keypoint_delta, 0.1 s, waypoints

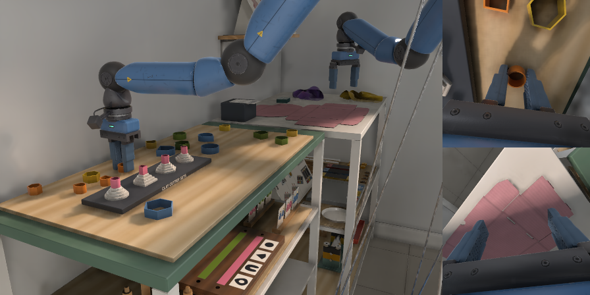R 458 183 1447, 0 100 0, -89 0 -45, 94. L -258 311 924, 0 100 0, -84 0 54, 28. Base. Camera 335, -1 28 96, 100 2 0

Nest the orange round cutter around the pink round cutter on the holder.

R500501500 L500496499504500499496500505 B500500500
